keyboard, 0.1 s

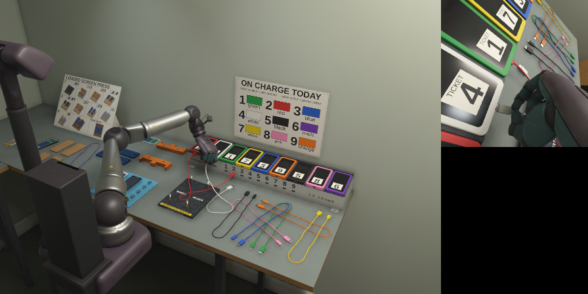R -57 917 1461, -15 99 -4, 79 10 -61, 0, tips 14 41 107, 19 52 109, 7 45 62, -10 43 56, -22 42 51. Base. Camera 1802, 0 49 87, 100 0 0

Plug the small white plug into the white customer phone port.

> a2 r1 s3
